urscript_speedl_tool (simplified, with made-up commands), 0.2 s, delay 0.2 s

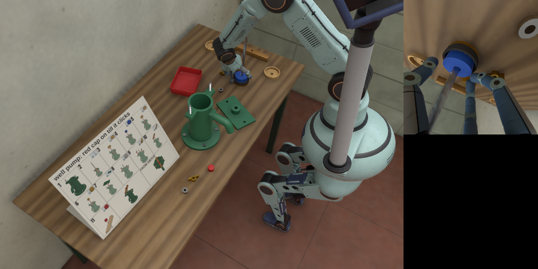R 149 1123 1196, 27 87 42, -85 1 52, 43, tips 0 -74 146, 7 3 146, -7 3 146. Base. Camera 1897, 0 80 60, 100 0 0

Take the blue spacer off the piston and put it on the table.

speedl(in_tool([0.002, -0.002, 0.003, 0.00, 0.00, 0.00]), a=5)
rq_move(180)
set_thumb([0.000, 0.000, 0.000])
set_index([0.000, 0.000, 0.000])
set_middle([0.000, 0.000, 0.000])
set_base([0.000, 0.000, 0.00])
